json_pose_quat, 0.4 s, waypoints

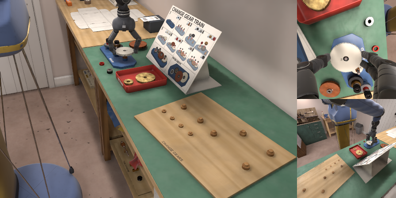R 592 145 934, -1 1 -100, -97 24 1, 85, tips 0 -57 176, 15 50 178, -15 51 178. Base. Camera 317 -1288 1571, 23 81 -54, 96 -27 1
{"arm": {"position": [0.592, 0.145, 0.934], "rotation": [0.000, -0.617, 0.787, 0.008], "gripper": 0.085, "thumb": [0.000, -0.057, 0.176], "index": [0.015, 0.050, 0.178], "middle": [-0.015, 0.051, 0.178]}, "base": [0.000, 0.000, 0.000]}

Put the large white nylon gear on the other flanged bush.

{"arm": {"position": [0.591, 0.146, 0.929], "gripper": 0.070, "thumb": [0.000, -0.042, 0.175], "index": [0.015, 0.039, 0.177], "middle": [-0.015, 0.038, 0.177]}}
